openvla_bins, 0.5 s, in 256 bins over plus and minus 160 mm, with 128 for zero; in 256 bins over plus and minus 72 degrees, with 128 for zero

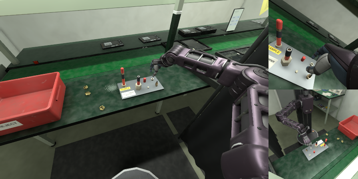R 109 -101 637, -18 67 72, -23 -74 63, 18, tips 13 18 104, 13 61 105, 6 37 62, -8 34 55, -18 33 49. Camera 1275, -1 -69 -72

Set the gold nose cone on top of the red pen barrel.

155 152 161 131 108 83 58 128 128 128 128 128 128 128 128 128 128 128 128 128 128 128
